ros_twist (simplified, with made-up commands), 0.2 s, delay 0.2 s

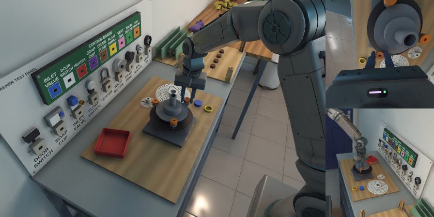R 517 -252 969, 1 0 -100, 94 35 1, 25. Base. Camera 275 358 1527, 36 -63 -69, -85 -53 4

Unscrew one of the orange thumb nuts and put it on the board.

twist: {linear: {x: -0.025, y: 0.062, z: 0.103}, angular: {x: 0.00, y: 0.00, z: -0.76}}
gripper: {position: 0.000}
cmd_vel: {linear: {x: 0.000, y: 0.000}, angular: {z: 0.00}}
